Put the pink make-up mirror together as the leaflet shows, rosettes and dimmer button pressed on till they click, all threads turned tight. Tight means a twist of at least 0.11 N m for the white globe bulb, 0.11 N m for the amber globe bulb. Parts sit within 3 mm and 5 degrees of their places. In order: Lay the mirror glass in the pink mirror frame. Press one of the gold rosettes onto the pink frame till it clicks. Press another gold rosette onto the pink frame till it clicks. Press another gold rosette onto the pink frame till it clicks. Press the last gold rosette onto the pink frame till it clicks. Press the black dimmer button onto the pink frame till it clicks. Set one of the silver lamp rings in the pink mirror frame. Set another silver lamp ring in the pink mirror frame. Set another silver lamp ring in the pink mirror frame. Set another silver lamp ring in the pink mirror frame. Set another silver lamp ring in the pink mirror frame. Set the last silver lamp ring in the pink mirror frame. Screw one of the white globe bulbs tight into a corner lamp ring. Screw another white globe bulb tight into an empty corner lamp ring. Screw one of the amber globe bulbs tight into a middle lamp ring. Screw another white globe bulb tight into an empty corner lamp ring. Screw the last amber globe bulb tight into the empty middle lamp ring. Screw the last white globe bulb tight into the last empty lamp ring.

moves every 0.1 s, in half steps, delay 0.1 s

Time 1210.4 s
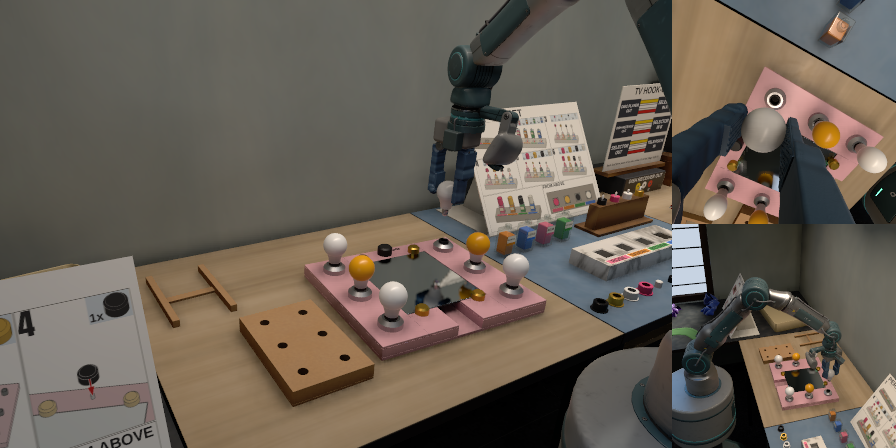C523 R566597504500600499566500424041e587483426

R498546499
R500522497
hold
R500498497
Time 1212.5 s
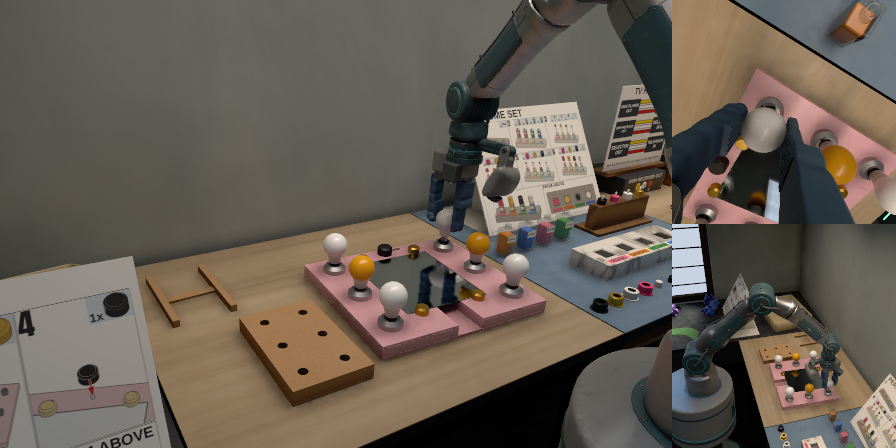C523 R566610503500600500566500425041e586486430

R500502497
hold
hold
R494502492500548500500
R484502488500598500500
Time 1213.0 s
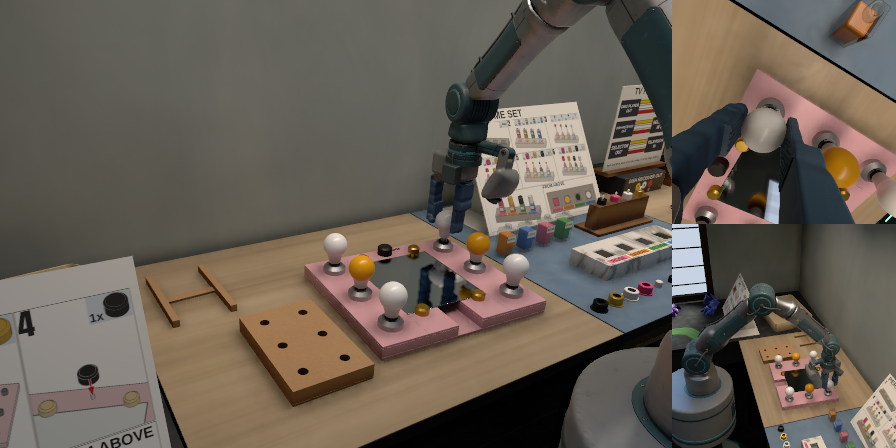C523 R566610503500600500558500418041e586486430

R478502489500626500500
R476502494499626502500
R476502500500626502500
R476502505498628502500
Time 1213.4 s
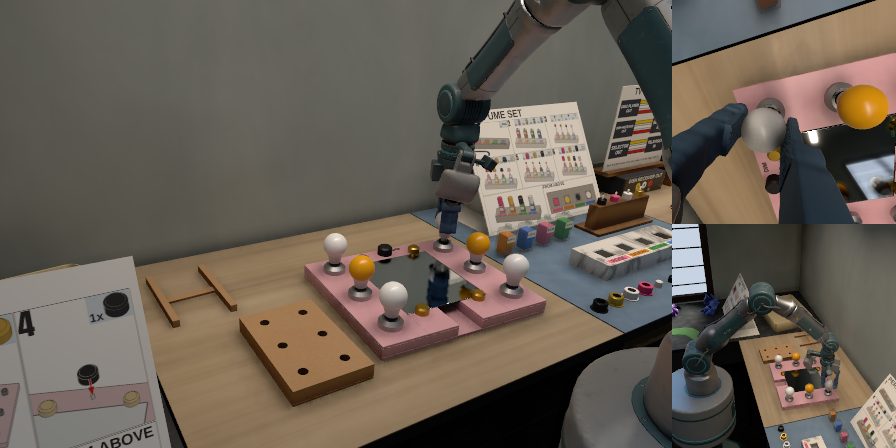C523 R561610502501600500473501404041e584487430

R478502510499628502500
R483502514499626503500
R486502518500626503500
R490502520500626503500
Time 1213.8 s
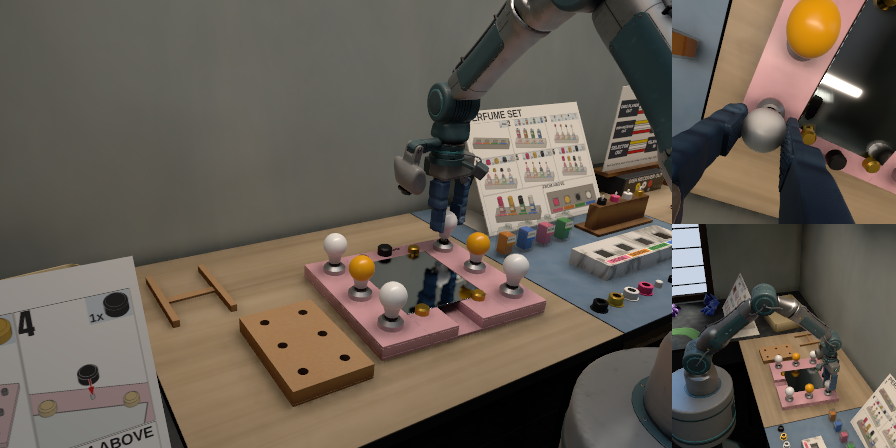C523 R558610505501600499408501461040e582489432

R495502522501628503500
R500502522502628502500
R507502522502628502500
R512502520502626499500
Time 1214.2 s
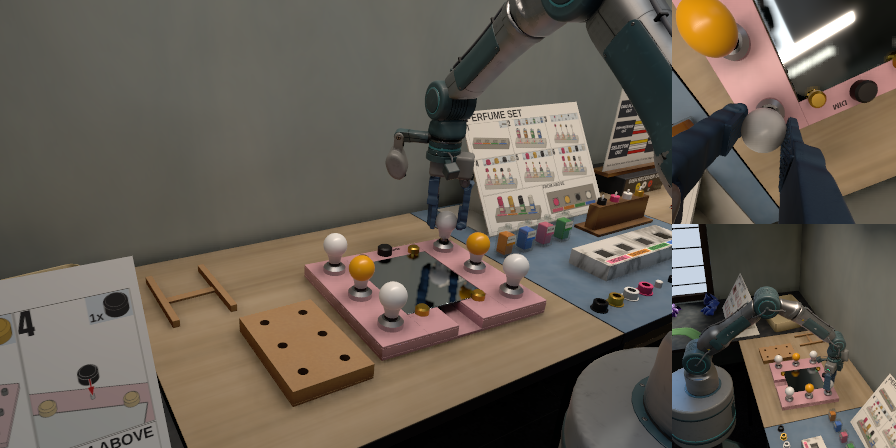C523 R558610510500600499412501548040e582492434

R516502517502626499500
R520502514502626499500
R523502509501628498500
R524502504501628498500
